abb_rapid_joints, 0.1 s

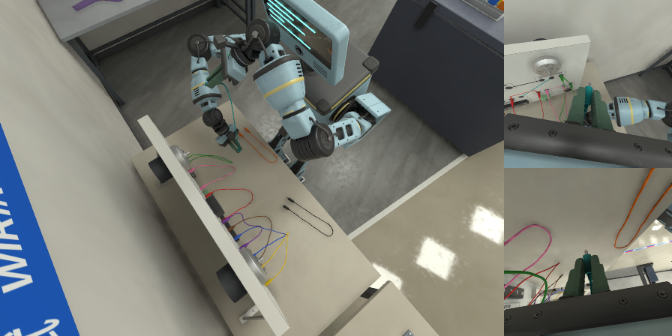R joints 115 39 -118 109 125 -36 117, 410 -59 94, -18 64 -75, -96 -26 1, 12. L joints 140 5 -59 88 76 -96 54, 459 -80 580, 65 -37 -67, -50 -86 0, 11. Torso joints 445. Base. Camera 660 404 1133, -22 -30 -93, -80 60 -1
T_ROB_R: MoveAbsJ [115.3,39.4,-117.8,108.8,124.9,-36.1,117.2], vmax, fine, tool0;
T_ROB_R: g_MoveTo 11.6;
T_ROB_L: MoveAbsJ [139.8,4.9,-59.3,87.7,76.4,-96.1,53.8], vmax, fine, tool0;
T_ROB_L: g_MoveTo 11.2;
Set_torso [445.2];
Set_base [0.0,0.0,0.0];

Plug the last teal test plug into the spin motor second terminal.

T_ROB_R: MoveAbsJ [115.2,39.5,-117.8,108.7,125.0,-36.2,117.0], vmax, fine, tool0;
T_ROB_R: g_MoveTo 0.0;
T_ROB_L: MoveAbsJ [139.8,4.7,-59.4,87.4,76.4,-96.0,53.8], vmax, fine, tool0;
T_ROB_L: g_MoveTo 0.0;
Set_base [-11.0,26.7,0.0];
